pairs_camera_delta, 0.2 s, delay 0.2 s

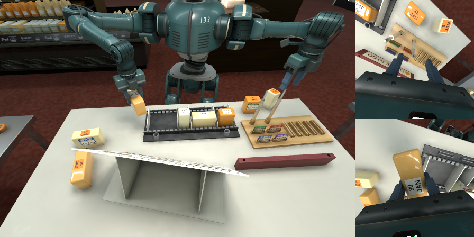R -185 -85 689, 2 68 73, 87 -37 33, 45. L 434 -132 612, 2 68 73, 91 -31 26, 57. Base. Camera 595, -2 -69 -73

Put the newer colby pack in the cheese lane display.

R: position x=+66 y=-1 z=-37 rotation rx=-0.7 ry=-25.7 rz=-27.1 grip=-4 | L: position x=+0 y=+0 z=+0 rotation rx=-0.1 ry=+0.0 rz=+0.0 | base forward=+0 left=+0 turn_left=+0.0
